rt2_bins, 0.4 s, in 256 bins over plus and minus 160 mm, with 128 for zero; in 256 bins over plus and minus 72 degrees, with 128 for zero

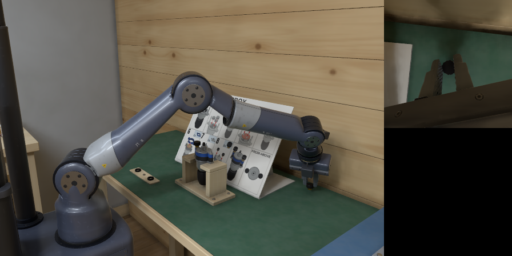R 683 -286 36, 46 20 -86, 41 -91 0, 19. Base. Camera -193 -830 492, 58 77 -28, 80 -60 -1

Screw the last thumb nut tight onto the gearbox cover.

0 84 131 138 128 128 167 254 128 128 128
